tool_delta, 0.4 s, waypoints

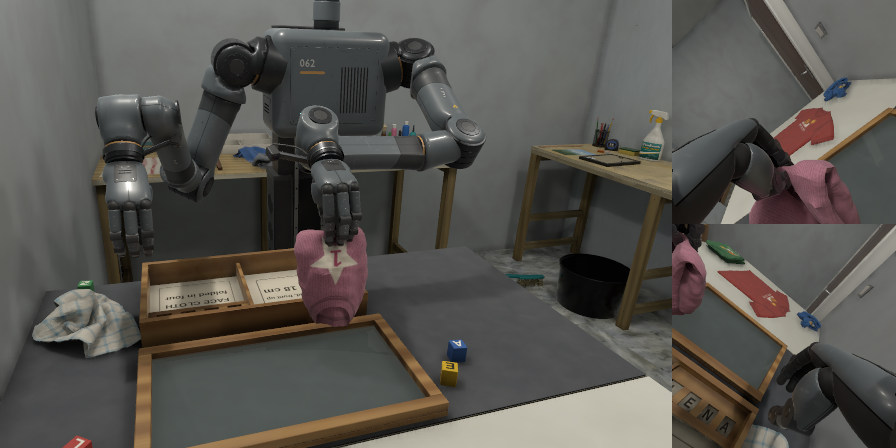R -314 343 782, 0 100 1, 33 1 -95, 30, tips 17 24 124, 26 70 125, 6 70 125, -15 70 121. L 6 315 771, 10 94 -33, -30 34 89, 0, tips 13 -38 123, 24 -52 125, 6 -54 126, -13 -48 121. Base. Camera 541, 1 36 93, 100 -4 0

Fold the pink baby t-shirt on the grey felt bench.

R500500500500499499500t500500500i500500500m500500500r500500500 L491501487491500500500t508471487i499516492m500511495r500499500 B500500500
